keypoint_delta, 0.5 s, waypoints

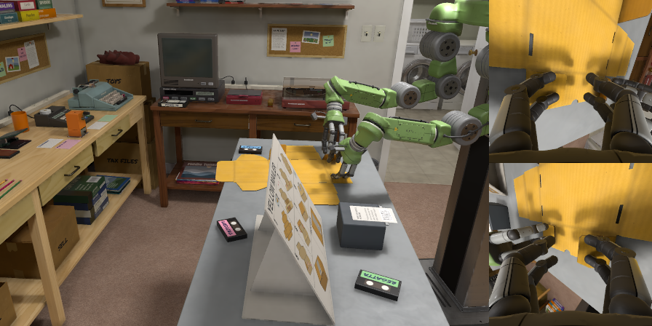R 339 574 1458, -10 79 -60, -10 59 80, 44, tips 18 -30 146, 18 29 147, -18 31 147, -18 -30 146. L 336 604 1353, -27 79 54, -14 -59 79, 45, tips 18 31 146, 18 -31 147, -18 -26 144, -18 31 146. Base. Camera 1522, 0 40 92, 100 -1 0

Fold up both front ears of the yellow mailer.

R500538490499496497499502504t500500500i500501500m500500500r500500500 L501513499501501497499496504t500500500i500499500m500460501r500500500 B500500500
